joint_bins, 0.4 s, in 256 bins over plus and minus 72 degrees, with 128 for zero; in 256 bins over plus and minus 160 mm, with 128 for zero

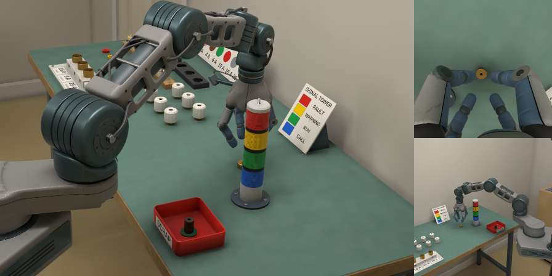R joints 48 -39 56 58 -1 65 36, 682 -207 79, 2 0 -100, 71 -70 1, 43, tips 0 -32 158, 31 0 157, 0 31 157, -31 0 157. Torso joints 596. Base. Camera -675 -787 852, 79 40 -47, 47 -88 5

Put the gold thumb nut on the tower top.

127 129 131 128 129 126 126 70 128 128 128 128 128 128 128 128 128 128 128 128 128 128 128 128
